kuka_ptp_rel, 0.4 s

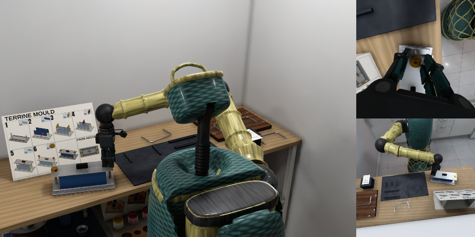R joints 109 16 77 100 107 80 -165, 670 135 114, 0 0 -100, -91 41 0, 36. Torso joints 592. Base. Camera -885 509 1073, 82 -38 -43, -41 -91 1

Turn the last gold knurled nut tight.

PTP_REL {A1 0.00, A2 -0.03, A3 0.00, A4 0.04, A5 0.02, A6 -0.01, A7 0.07}
GRIP(17.0)
